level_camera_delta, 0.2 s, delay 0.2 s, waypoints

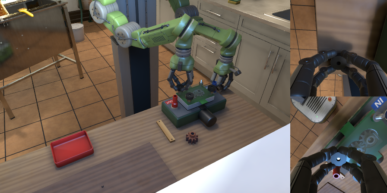R 130 555 776, 0 100 -1, 94 0 -33, 1, tips 19 -10 145, 18 7 145, -18 13 146, -18 -13 146. L 354 669 920, 0 100 0, -88 0 -48, 7, tips 18 11 145, 18 -11 145, -18 -12 146, -18 12 145. Base. Camera 1548, -2 61 79, 100 3 0

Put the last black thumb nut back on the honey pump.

R500500499500500500507t500496500i500504500m500504500r500496500 L500499500500500500493t499493497i501510496m501509496r501490495 B500499500
